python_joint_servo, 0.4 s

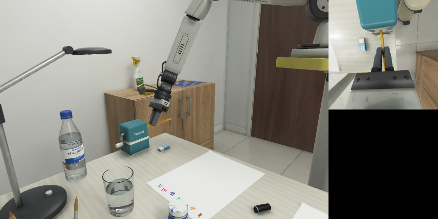R joints 42 69 86 -114 -31 -128, 549 -281 84, 45 22 -87, 44 -90 0, 6. Camera 719 482 351, -26 -93 -27, -96 28 -4
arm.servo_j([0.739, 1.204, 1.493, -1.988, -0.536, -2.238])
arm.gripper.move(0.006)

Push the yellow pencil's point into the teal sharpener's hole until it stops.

arm.servo_j([0.716, 1.212, 1.473, -1.992, -0.533, -2.209])
arm.gripper.move(0.000)
